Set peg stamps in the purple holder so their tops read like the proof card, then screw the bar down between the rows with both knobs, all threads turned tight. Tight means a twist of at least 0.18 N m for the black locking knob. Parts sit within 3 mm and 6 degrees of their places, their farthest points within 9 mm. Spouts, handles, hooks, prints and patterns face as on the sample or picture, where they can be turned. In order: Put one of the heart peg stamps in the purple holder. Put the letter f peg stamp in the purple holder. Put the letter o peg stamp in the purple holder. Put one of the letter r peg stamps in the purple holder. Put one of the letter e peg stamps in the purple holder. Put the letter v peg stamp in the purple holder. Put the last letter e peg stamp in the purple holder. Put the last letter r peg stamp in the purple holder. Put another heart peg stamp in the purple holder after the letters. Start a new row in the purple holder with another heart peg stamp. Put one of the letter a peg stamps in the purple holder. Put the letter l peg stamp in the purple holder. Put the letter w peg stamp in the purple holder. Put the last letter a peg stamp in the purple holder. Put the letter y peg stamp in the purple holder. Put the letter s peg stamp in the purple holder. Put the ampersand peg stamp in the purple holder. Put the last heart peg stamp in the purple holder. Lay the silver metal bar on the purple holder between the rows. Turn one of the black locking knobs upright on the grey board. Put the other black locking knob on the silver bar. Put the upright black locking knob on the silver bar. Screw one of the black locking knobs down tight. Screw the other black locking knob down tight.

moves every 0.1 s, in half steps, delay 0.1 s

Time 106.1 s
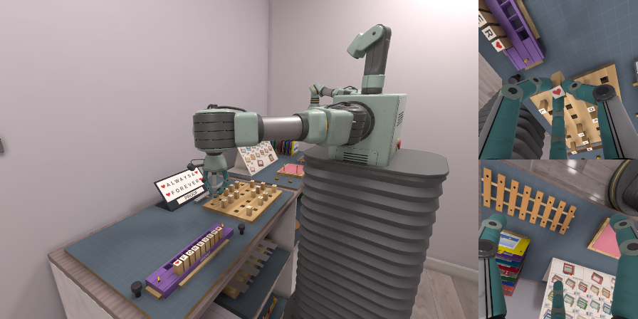C516 R627554635500600500436500423142t500418647i571541647m429541647e659507573 L473588435499600499414500552016t500514646i516491646m486492646e487519367

L438498353495612499500t500496498
L436498354495612499500m509503495
L438500353495612499500
L438500353496612498500
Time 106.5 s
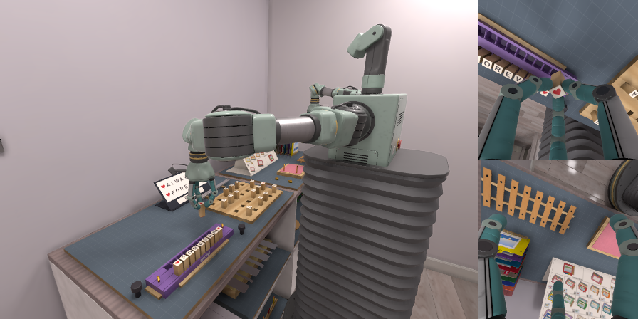C516 R627554635500600500436500423142t500418647i571541647m429541647e659507573 L464588413498600498456501590016t500514646i516491646m486492646e495520351

L438498353496612498500
L439502355496612498500
L441524363496606498500
L447550378496594498500
